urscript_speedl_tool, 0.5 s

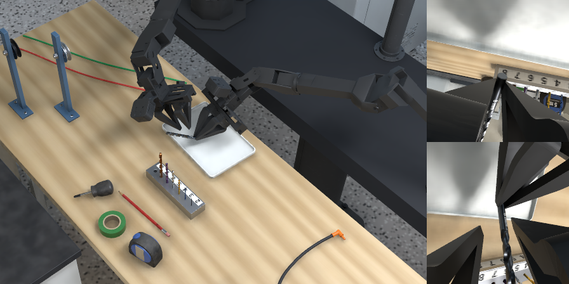R -32 1295 1123, 44 86 -25, 81 -51 -30, 26. L 5 1327 1123, -71 53 -46, 54 -1 -84, 7. Camera 1383, 3 77 64, 100 -3 0

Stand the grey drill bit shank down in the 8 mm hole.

speedl(in_tool([0.013, 0.010, 0.003, -0.10, 0.12, 0.07]), a=5) # right
rq_move(155) # right
speedl(in_tool([-0.007, -0.004, 0.002, 0.02, -0.05, 0.02]), a=5) # left
rq_move(255) # left
